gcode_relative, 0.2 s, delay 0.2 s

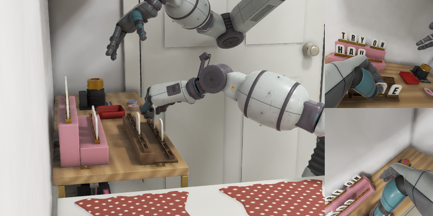R 676 -154 261, 20 73 -65, 70 -57 -43, 119, tips 21 -14 152, 30 130 154, 6 130 155. L 605 -8 75, 21 -71 -67, -98 -20 -8, 0, tips 21 -47 153, 30 -66 155, 6 -69 154. Base. Camera 791 1537 482, -13 -96 -25, -99 14 -1

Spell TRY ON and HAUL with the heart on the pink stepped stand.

T2 G91 G1 X7.2 Y1.3 Z41.0 A0.0 B0.0 C0.0 S0.0
